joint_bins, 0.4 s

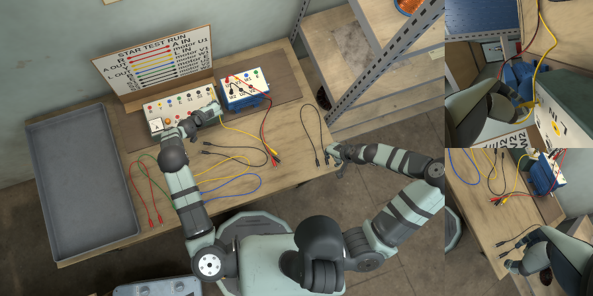R joints 142 35 5 128 16 1 -54, 383 -256 971, -29 -16 -94, 81 49 -33, 17, tips 13 19 104, 12 60 105, 6 36 62, -8 34 55. L joints 104 18 0 76 -48 10 -107, 648 182 946, 74 -1 -68, -11 98 -13, 0, tips 10 -30 104, 13 -49 105, 6 -38 52, -9 -37 46. Torso joints 814. Base. Camera 141 171 2268, 24 -1 -97, -6 -100 0

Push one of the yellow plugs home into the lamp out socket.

128 128 128 128 128 128 128 54 128 128 128 128 128 128 128 128 128 128 128 128 127 128 128 128 127 128 127 0 128 128 128 127 128 129 128 128 128 128 128 128 128 128 128 128
